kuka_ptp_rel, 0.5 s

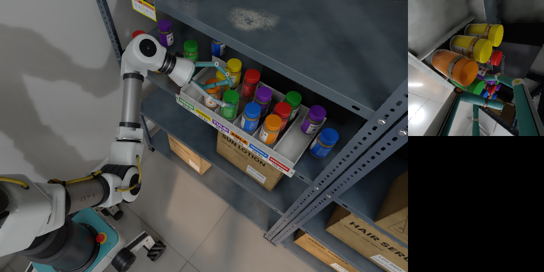R joints 33 -2 -31 92 -41 -102 80, 677 -208 892, 52 -62 -59, 17 -60 78, 82, tips 0 54 154, 25 14 199, -53 30 200. Torso joints 316. Base. Camera 183 -520 1573, 40 33 -85, 63 -77 0

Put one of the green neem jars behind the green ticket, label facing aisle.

PTP_REL {A1 -0.52, A2 0.19, A3 0.04, A4 -0.43, A5 -0.20, A6 0.98, A7 0.85}
GRIP(80.2)
SET_index({index_x -3.3, index_y -1.2, index_z 0.3})
SET_middle({middle_x 5.3, middle_y -2.9, middle_z 0.0})
